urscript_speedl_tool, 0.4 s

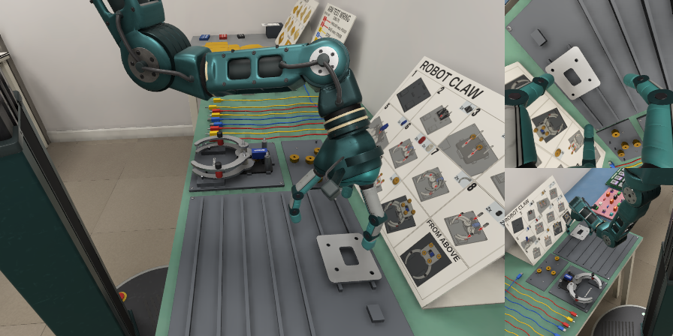R 137 362 363, 0 100 0, -52 0 86, 119, tips 0 -68 153, 59 34 153, -59 34 153. Base. Camera 446, -1 58 81, 100 2 0

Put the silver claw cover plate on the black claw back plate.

speedl(in_tool([-0.027, -0.090, 0.020, -0.01, 0.00, -0.09]), a=5)
rq_move(49)
set_thumb([0.000, 0.000, 0.000])
set_index([0.000, 0.000, 0.000])
set_middle([0.000, 0.000, 0.000])
set_base([0.000, 0.000, 0.000])
